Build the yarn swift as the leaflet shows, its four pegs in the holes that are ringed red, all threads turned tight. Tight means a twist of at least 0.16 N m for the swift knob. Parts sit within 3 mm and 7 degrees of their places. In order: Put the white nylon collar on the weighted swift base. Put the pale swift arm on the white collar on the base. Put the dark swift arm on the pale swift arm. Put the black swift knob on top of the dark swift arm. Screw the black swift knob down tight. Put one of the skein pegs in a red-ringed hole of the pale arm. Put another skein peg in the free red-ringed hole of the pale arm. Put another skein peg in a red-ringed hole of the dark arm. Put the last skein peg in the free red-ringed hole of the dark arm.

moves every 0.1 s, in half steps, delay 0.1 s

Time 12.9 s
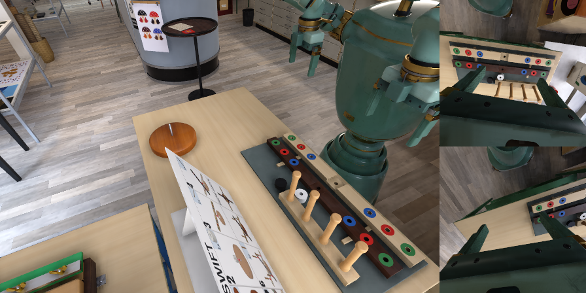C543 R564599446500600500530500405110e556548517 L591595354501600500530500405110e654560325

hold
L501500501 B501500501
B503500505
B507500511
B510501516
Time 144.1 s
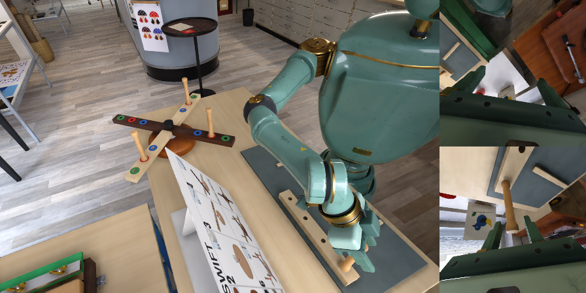C543 R567631296553580471548500588046e520598380 L662595303501600501589500455110e727560328

R500522500
hold
R501502501
R501498501499500501460
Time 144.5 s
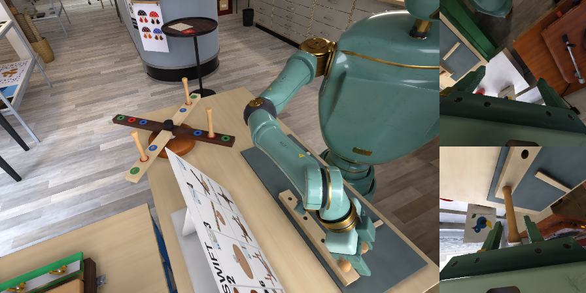C543 R567635296553580471548500588046e520601381 L662595303501600501589500455110e727560328

R500498503500500500460
R499498501500500500460
R500500500500500500479
hold
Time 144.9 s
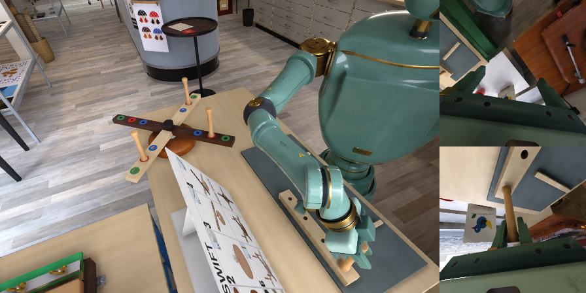C543 R567635296553580471548500588020e520601381 L662595303501600501589500455110e727560328

hold
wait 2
R500468500
R499434501
R490408507500508500500
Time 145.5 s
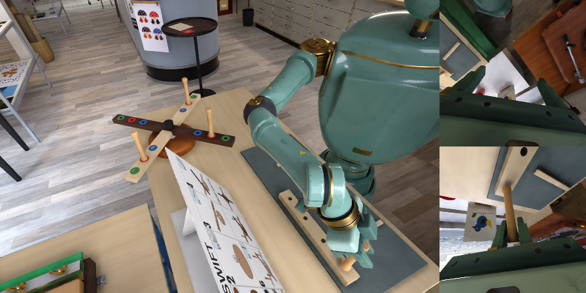C543 R566628296553580471548500588020e520597380 L662595303501600501589500455110e727560328

R478404515500518500500
R455416532500528500500
R434434548500534500500
R418450560500536500500
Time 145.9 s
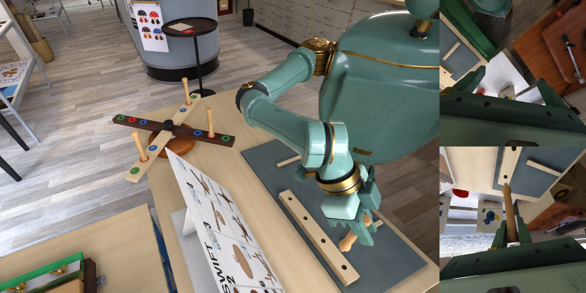C543 R558611302546580461564501577020e511590388 L662595303500600501589500455110e727560328

R413462564503534500500
R412470569503532500500
R411474570500532500500
R410478572500530500500
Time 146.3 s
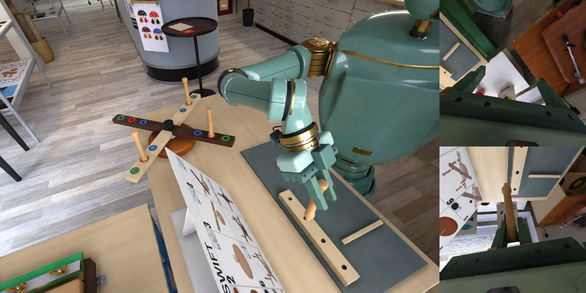C543 R539604316536579451581500559020e500588406 L662595303500600501589500455110e727560328

R410484572501530499500
R410486572503530500500
R408488573501528501500
R410490575501528501500
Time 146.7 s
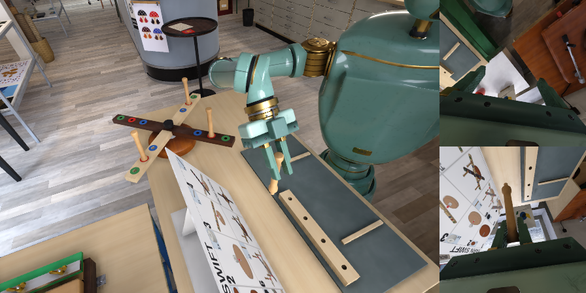C543 R520601331524580444592500540020e494587426 L662595303500600501589500455110e727560328

R410494575500528500500
R408494573500528500500
R407494575500528500500
R410496575503528500500
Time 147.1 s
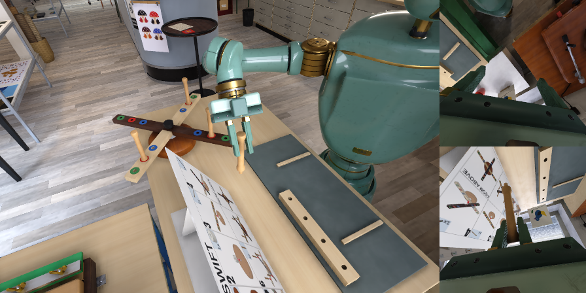C543 R501600347512579440598500520020e493586444 L662595303500600501589500455110e727560328

R410498575501528501500
R410498575501528501500
R410498577500528500500
R411500576500528500500
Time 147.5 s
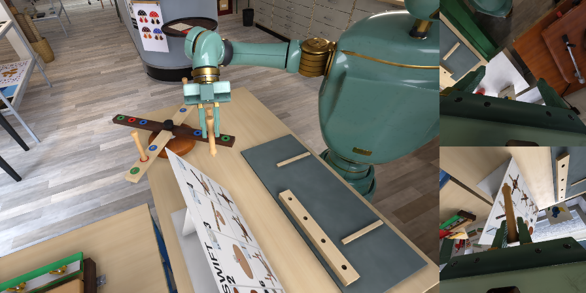C543 R482599363500580439600500500020e496585460 L662595303500600501589500455110e727560328

R411502576500528500500
R411502576501528501500
R410504577501528501500
R411504576501530501500
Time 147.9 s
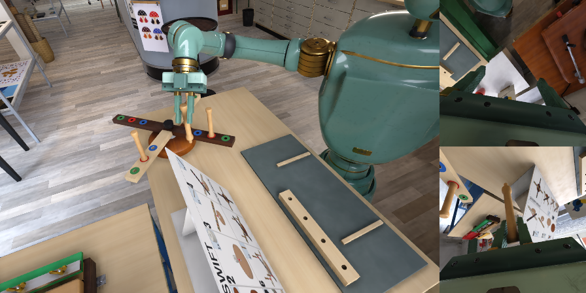C543 R463600379488580441598500480020e500583470 L662595303500600501589500455110e727560328

R411506576500530500500
R411506576500530500500
R410508577501528501500
R413510577501530501500
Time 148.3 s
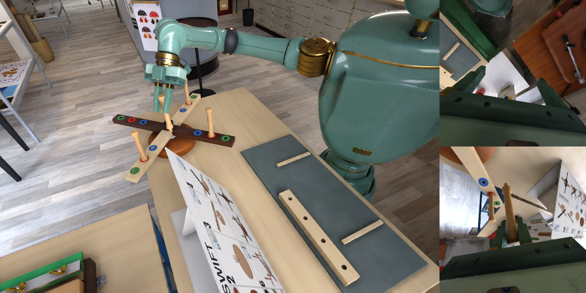C543 R444601395476580445592500460020e502582475 L662595303500600501589500455110e727560328

R413510577501530501500
R413512577500530500500
R411514576500532500500
R411516576501532501500
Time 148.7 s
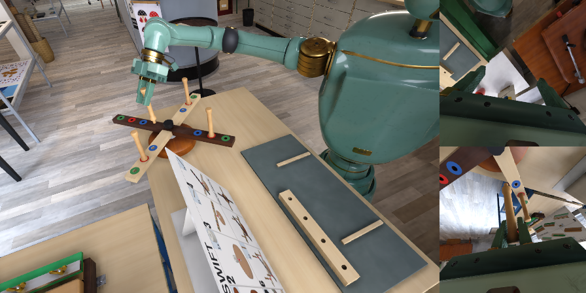C543 R425604411465580451580499441020e502582475 L662595303500600501589500455110e727560328

R414518576501534501500
R415520577501536501500
R417524576501536501500
R424530568501536501500
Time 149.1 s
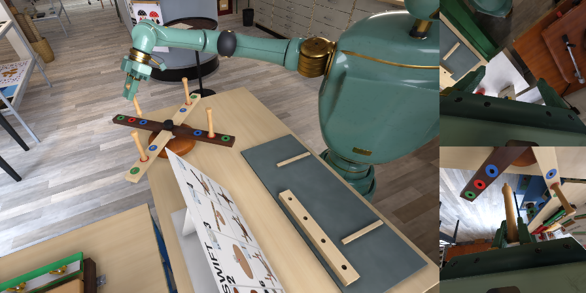C543 R407608428454580462563500423020e499584468 L662595303500600500589500455110e727560328

R436532558501536501500e481506455
R456532541501532501500e489502474
R476526524501524501500e495502490
R489516509501514501500e499502499
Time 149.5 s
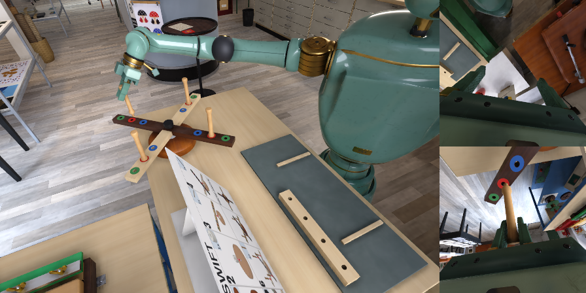C543 R397615438446580473545500411020e497585462 L662595303500600501589500455110e727560328

hold
R500498500
hold
R500500500
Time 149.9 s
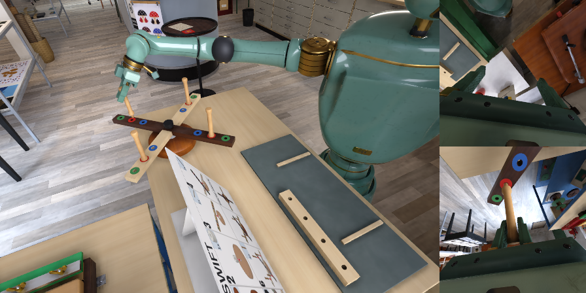C543 R396616438445580474543500410020e497585462 L662595303500600501589500455110e727560328

R496502499
R491502498
R490502496
R494504497
